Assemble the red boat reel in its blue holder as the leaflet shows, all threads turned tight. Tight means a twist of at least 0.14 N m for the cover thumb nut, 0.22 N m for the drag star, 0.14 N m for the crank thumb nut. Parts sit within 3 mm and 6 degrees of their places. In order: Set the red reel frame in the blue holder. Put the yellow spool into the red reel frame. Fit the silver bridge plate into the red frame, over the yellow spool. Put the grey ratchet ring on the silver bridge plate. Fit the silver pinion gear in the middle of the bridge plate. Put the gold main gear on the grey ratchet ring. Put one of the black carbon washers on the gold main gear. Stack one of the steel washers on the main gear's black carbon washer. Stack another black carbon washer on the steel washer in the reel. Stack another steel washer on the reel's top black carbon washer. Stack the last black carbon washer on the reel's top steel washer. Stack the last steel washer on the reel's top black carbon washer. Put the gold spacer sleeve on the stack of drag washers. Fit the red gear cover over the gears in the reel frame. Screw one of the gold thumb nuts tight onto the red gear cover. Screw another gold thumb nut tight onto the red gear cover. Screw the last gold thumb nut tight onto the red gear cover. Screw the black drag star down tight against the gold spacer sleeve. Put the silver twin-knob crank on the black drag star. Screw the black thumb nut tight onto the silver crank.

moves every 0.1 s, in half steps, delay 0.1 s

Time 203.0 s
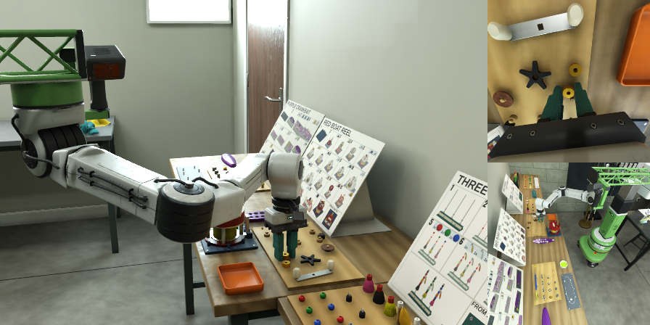C516 R525632516500600500409500459020e473573448

hold
hold
R500486500500498500500
R499462501
R489434506500480500500
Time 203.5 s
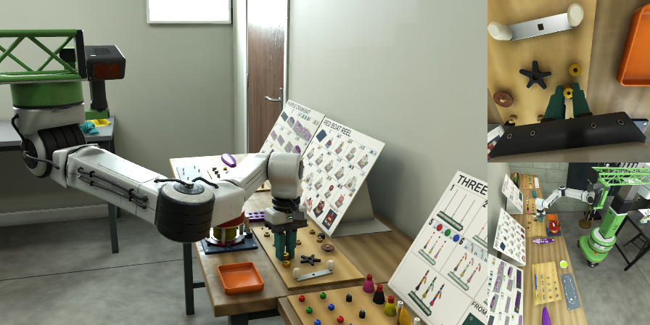C516 R525630516500600500409500459018e474571448

R471416514500450500500e504446493
R454416520500420500500e501444490
R446430526500402500500e500452492
R440448530500392500500
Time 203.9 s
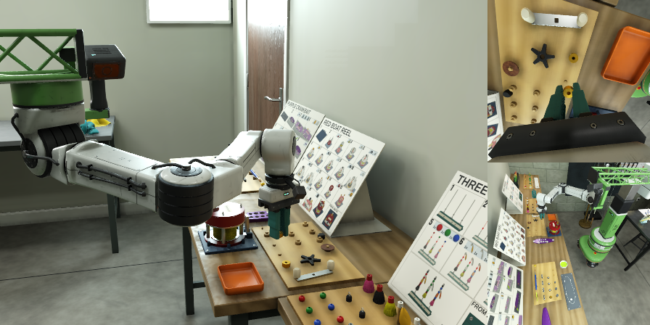C516 R519615520501600500433500426018e474561446

R438458530499390501500
R438466530499390501500
R440472530501390501500e503486506
R440478530501390501500e505488507
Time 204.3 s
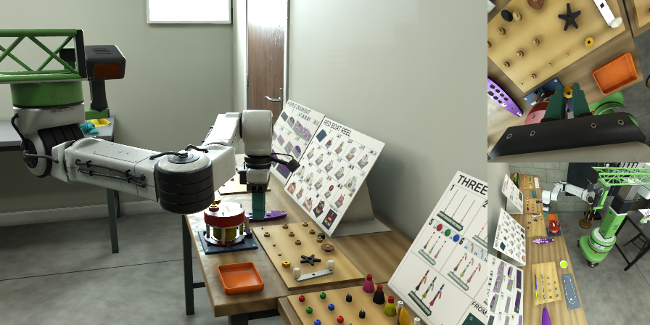C516 R506606526501600499506499400018e474558447

R439484531500392500500e506490508
R439492531500392500500
R440492530500392500500
R447504525499404501500
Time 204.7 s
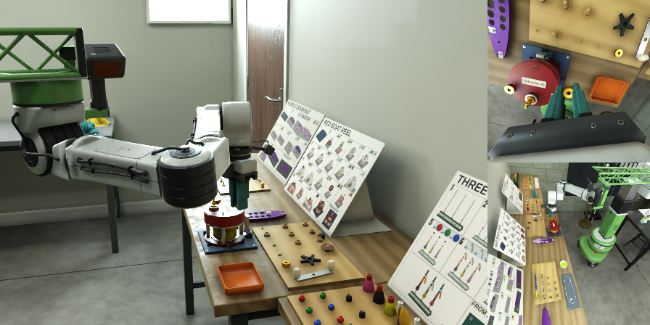C516 R493603532501600500575500433018e476557449

R458508519499426501500
R474512511501452501500
R486514506501476501500
R494512503500492500500e500500497
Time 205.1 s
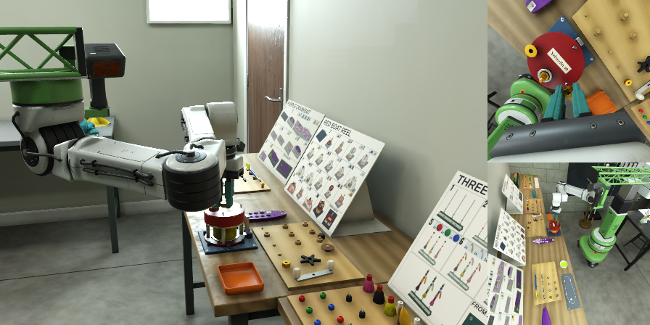C516 R486605535500600500596500473018e477559451

Re501496501
hold
hold
hold
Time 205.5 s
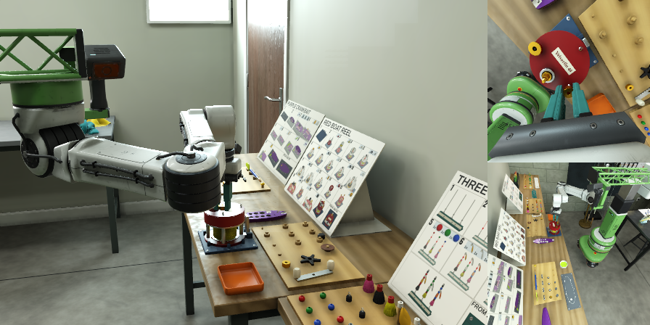C516 R486607536500600500597500477018e477560451

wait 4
R500502497
R500504497
R501508499
R500510500
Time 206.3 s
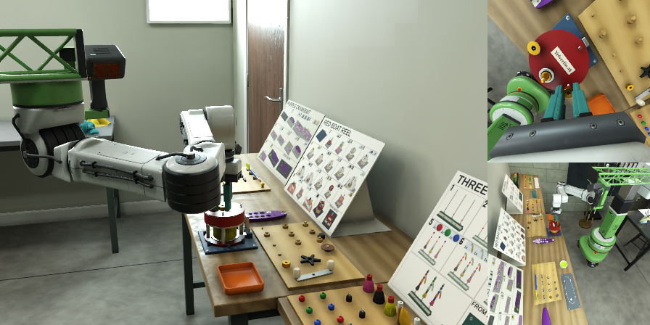C516 R486607535500600500597500476018e477560451

R500512500
R499510499
R500510500
R500508500
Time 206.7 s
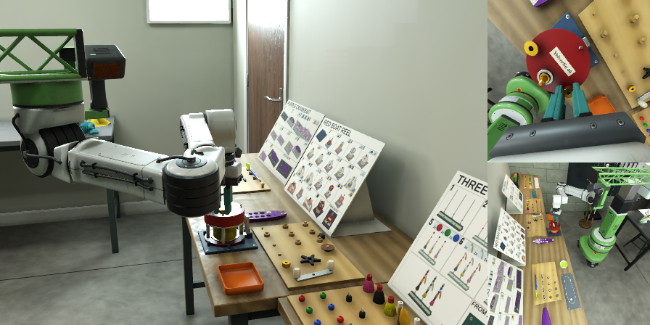C516 R486609535500600500597500476018e477562450

R500500500
hold
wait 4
R500500500500508500500
R500500500500546500500
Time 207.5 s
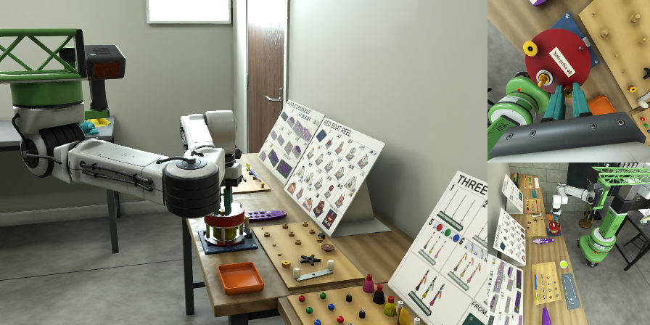C516 R486610535500600500597500476018e477562450

R500500500500590500500
R500500500500614500500e500498497
R500500500500618500500
R500500500500618500500
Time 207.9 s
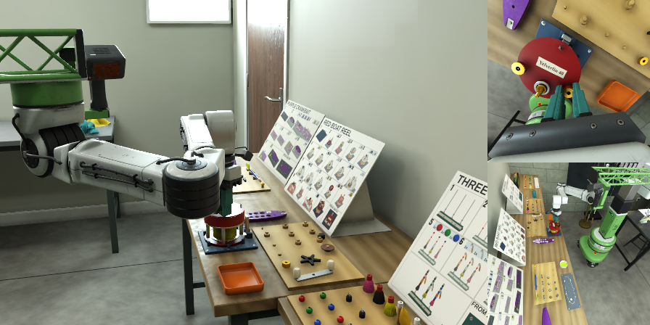C516 R486610535500600500564500423018e477562451

R500500500500618500500e500498500
R500500500500618500500
R500500500500620500500
R500500500500620500500e500496497
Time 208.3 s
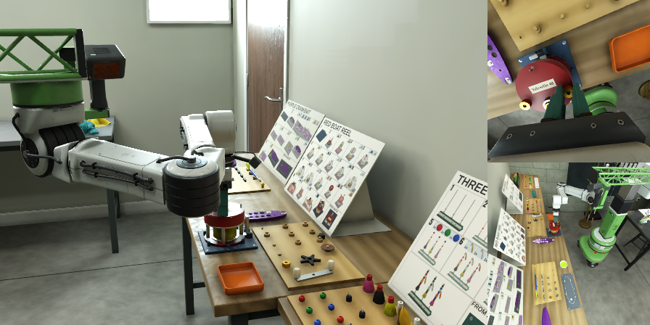C516 R486610535500600500485500401018e477562451

R500500500500618500500
R500500500500618500500
R500500500500620500500
R500500500500620500500e500494500
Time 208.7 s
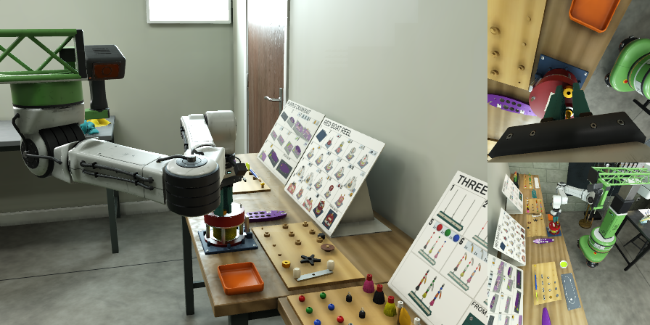C516 R486610536500600500416500446018e477562451

R500500500500618500500
R500500500500618500500
R500500500500618500500
R500500500500620500500e500496500
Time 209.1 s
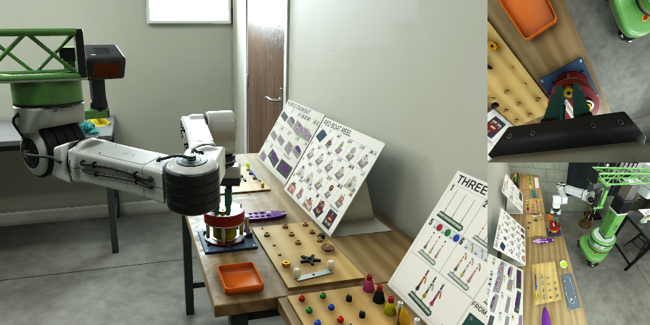C516 R486610536500600500404500528018e477561451

R500500500500620500500
R500500500500618500500
R501500499500618500500e498496496
R500500500500618500500
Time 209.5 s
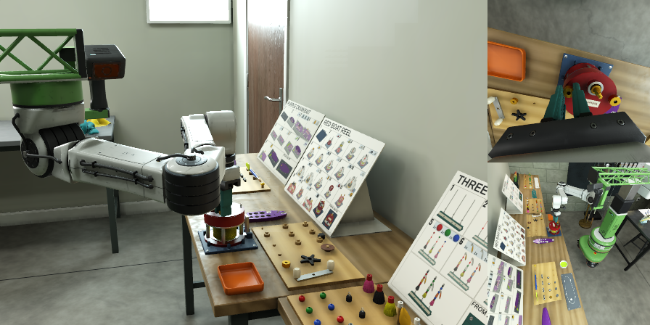C516 R486610536500600500458500591018e477561450

R500500500500620500500
R500500500500620500500
R500500500500618500500e500496500
R500500500500618500500
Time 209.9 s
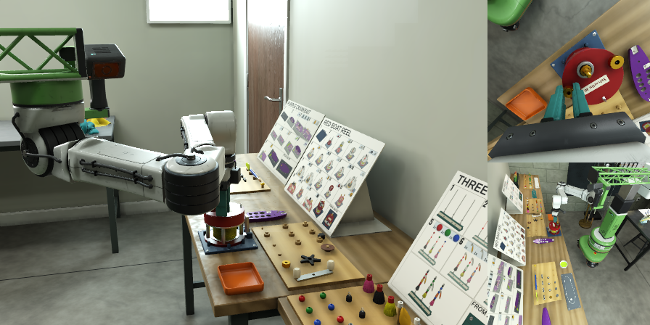C516 R486610535500600500541500591018e477560450

R500500500500612500500
R500500500500572500500
R500500500500528500500
hold
